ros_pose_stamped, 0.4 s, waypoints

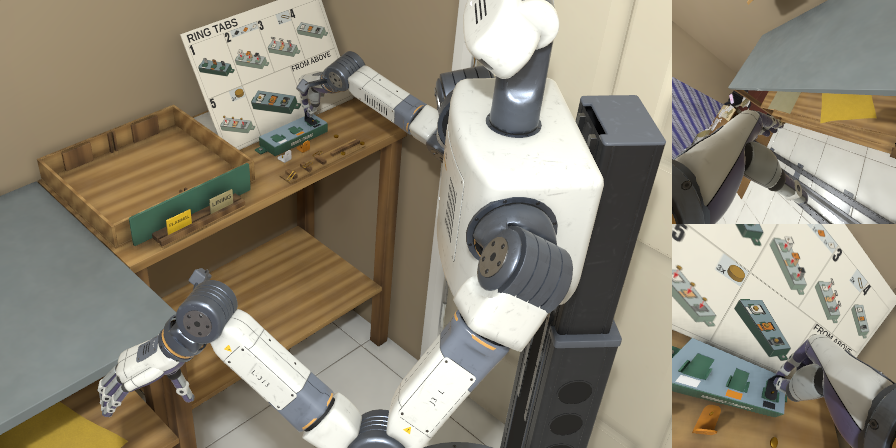R 331 -806 836, 10 -17 -98, 48 -85 20, 0, tips 15 40 124, 17 51 125, 7 45 62, -10 43 56, -22 42 51. L 602 167 911, 0 0 -100, -100 0 0, 96, tips 15 12 123, 21 -106 124, 4 -106 125, -13 -107 122, -28 -104 102. Camera 375 1083 1978, -5 -78 -62, -100 5 2
right_pose: {position: {x: 0.3310, y: -0.8057, z: 0.8357}, orientation: {x: 0.962, y: 0.253, z: 0.028, w: 0.095}}
right_gripper: {position: 0.0000}
right_thumb: {thumb_x: 0.0153, thumb_y: 0.0396, thumb_z: 0.1244}
right_index: {index_x: 0.0173, index_y: 0.0506, index_z: 0.1253}
right_middle: {middle_x: 0.0066, middle_y: 0.0450, middle_z: 0.0624}
right_ring: {ring_x: -0.0097, ring_y: 0.0433, ring_z: 0.0557}
right_little: {little_x: -0.0220, little_y: 0.0422, little_z: 0.0507}
left_pose: {position: {x: 0.6025, y: 0.1669, z: 0.9110}, orientation: {x: -0.707, y: 0.707, z: 0.000, w: 0.000}}
left_gripper: {position: 0.0960}
left_thumb: {thumb_x: 0.0150, thumb_y: 0.0120, thumb_z: 0.1231}
left_index: {index_x: 0.0211, index_y: -0.1056, index_z: 0.1242}
left_middle: {middle_x: 0.0040, middle_y: -0.1062, middle_z: 0.1253}
left_ring: {ring_x: -0.0126, ring_y: -0.1069, ring_z: 0.1215}
left_little: {little_x: -0.0282, little_y: -0.1044, little_z: 0.1022}

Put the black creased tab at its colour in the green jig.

right_pose: {position: {x: 0.3313, y: -0.8060, z: 0.8317}, orientation: {x: 0.965, y: 0.254, z: 0.013, w: 0.067}}
right_thumb: {thumb_x: 0.0172, thumb_y: 0.0476, thumb_z: 0.1214}
right_index: {index_x: 0.0186, index_y: 0.0423, index_z: 0.1224}
right_middle: {middle_x: 0.0067, middle_y: 0.0446, middle_z: 0.0626}
right_ring: {ring_x: -0.0099, ring_y: 0.0426, ring_z: 0.0560}
right_little: {little_x: -0.0214, little_y: 0.0414, little_z: 0.0514}
left_pose: {position: {x: 0.6023, y: 0.1668, z: 0.9111}, orientation: {x: -0.707, y: 0.707, z: 0.000, w: 0.000}}
